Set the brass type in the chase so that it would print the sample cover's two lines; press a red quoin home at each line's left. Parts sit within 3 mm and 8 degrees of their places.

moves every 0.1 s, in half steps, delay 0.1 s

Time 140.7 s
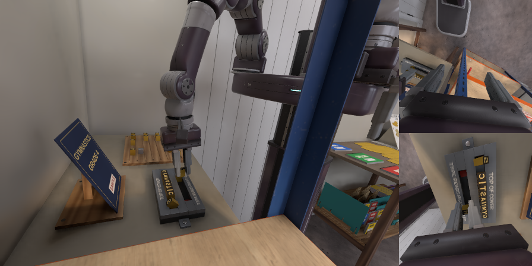C517 R493565359512599504407512466017e506447384 L565517331500600500561500421094e583395348

hold
R501502502
R499506503500502500500
R499510503
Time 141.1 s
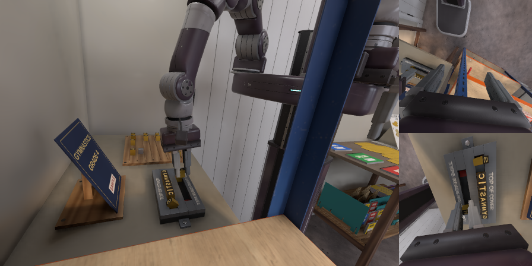C517 R493566359512599504407513467017e505448384 L565517331500600500561500421094e583395348

R499510503
R499508503
R501508504
R501506502
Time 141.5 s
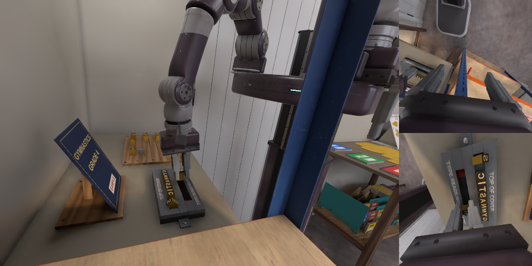C517 R492569360512599504406513467017e505450384 L565517331500600500561500421094e583395348

R501506502
R498504501
R496502501
R496502501499500503500
